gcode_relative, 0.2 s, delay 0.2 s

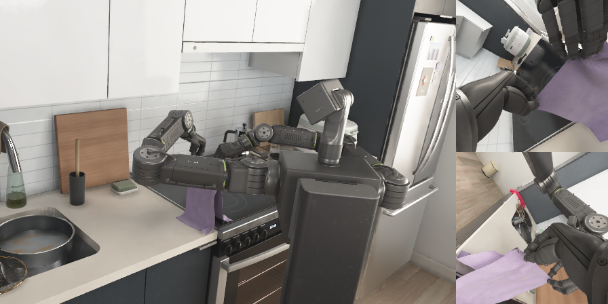R 332 310 1149, 12 43 -89, -60 75 28, 0, tips 12 32 106, 18 42 105, 3 42 106, -11 38 103, -23 40 92. L 419 400 1148, 18 7 -98, -74 67 -8, 0, tips 13 -35 103, 18 -47 105, 3 -47 104, -10 -43 102, -24 -45 92. Camera -1170 345 1739, 94 -4 -33, 0 -99 11

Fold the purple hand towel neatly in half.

T1 G91 G1 X-3.5 Y5.5 Z17.3 A0.0 B-0.2 C-0.2 S0.0
T2 G91 G1 X-3.0 Y4.6 Z18.2 A-0.5 B-0.7 C0.1 S0.0
T2 M100 (thumb) -0.7 -1.7 -0.7
T2 M100 (index) -0.5 1.6 0.3
T2 M100 (middle) 0.0 1.3 0.2
T2 M100 (ring) 0.0 1.4 0.0
